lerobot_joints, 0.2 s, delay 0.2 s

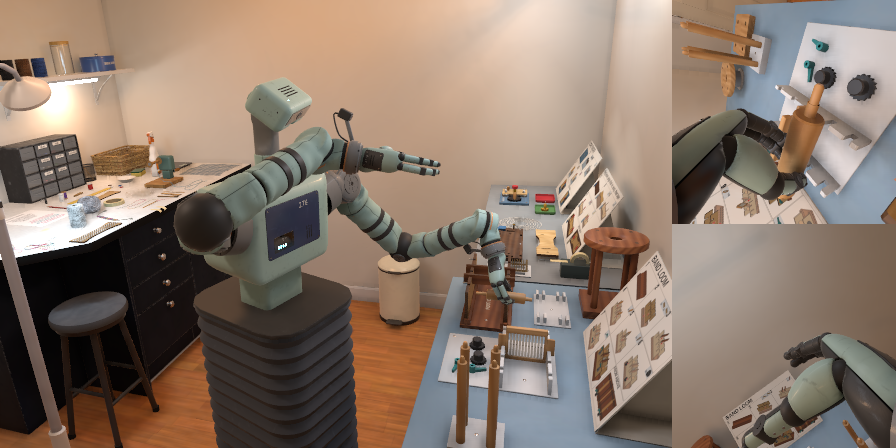R joints 101 61 -55 129 -151 77 -43, 421 14 583, 31 92 -22, 94 -34 -7, 81, tips 13 -10 103, 18 89 104, 3 90 105. L joints 16 36 10 103 83 -103 -43, 481 380 145, 40 35 -85, -34 92 22, 22, tips 13 -21 104, 21 -55 105, 5 -56 106. Torso joints 337. Base. Camera 948 -880 818, -61 73 -33, 78 62 -6
{"right_j1.pos": 100.9, "right_j2.pos": 61.4, "right_j3.pos": -54.6, "right_j4.pos": 129.4, "right_j5.pos": -151.1, "right_j6.pos": 77.2, "right_j7.pos": -42.6, "right_grip.pos": 100, "right_thumb_x.pos": 12.6, "right_thumb_y.pos": -10.3, "right_thumb_z.pos": 103.3, "right_index_x.pos": 17.8, "right_index_y.pos": 89.0, "right_index_z.pos": 104.3, "right_middle_x.pos": 3.4, "right_middle_y.pos": 89.6, "right_middle_z.pos": 105.3, "left_j1.pos": 16.3, "left_j2.pos": 35.8, "left_j3.pos": 9.6, "left_j4.pos": 103.0, "left_j5.pos": 82.8, "left_j6.pos": -103.3, "left_j7.pos": -42.6, "left_grip.pos": 27, "left_thumb_x.pos": 12.5, "left_thumb_y.pos": -21.1, "left_thumb_z.pos": 104.4, "left_index_x.pos": 20.6, "left_index_y.pos": -55.3, "left_index_z.pos": 105.3, "left_middle_x.pos": 5.4, "left_middle_y.pos": -56.0, "left_middle_z.pos": 105.5, "t1.pos": 336.6, "forward.pos": 0.0, "left.pos": 0.0, "turn_left.pos": 0.0}

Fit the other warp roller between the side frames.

{"right_j1.pos": 100.8, "right_j2.pos": 61.4, "right_j3.pos": -54.7, "right_j4.pos": 129.4, "right_j5.pos": -151.3, "right_j6.pos": 77.2, "right_j7.pos": -42.5, "right_grip.pos": 100, "right_thumb_x.pos": 12.6, "right_thumb_y.pos": -10.3, "right_thumb_z.pos": 103.3, "right_index_x.pos": 17.8, "right_index_y.pos": 89.0, "right_index_z.pos": 104.3, "right_middle_x.pos": 3.4, "right_middle_y.pos": 89.6, "right_middle_z.pos": 105.3, "left_j1.pos": 4.5, "left_j2.pos": 40.0, "left_j3.pos": 21.5, "left_j4.pos": 105.4, "left_j5.pos": 93.7, "left_j6.pos": -103.7, "left_j7.pos": -50.8, "left_grip.pos": 9, "left_thumb_x.pos": 14.5, "left_thumb_y.pos": -42.1, "left_thumb_z.pos": 97.8, "left_index_x.pos": 19.0, "left_index_y.pos": -45.4, "left_index_z.pos": 102.3, "left_middle_x.pos": 5.2, "left_middle_y.pos": -45.5, "left_middle_z.pos": 101.8, "t1.pos": 337.4, "forward.pos": 0.0, "left.pos": 0.0, "turn_left.pos": 0.0}
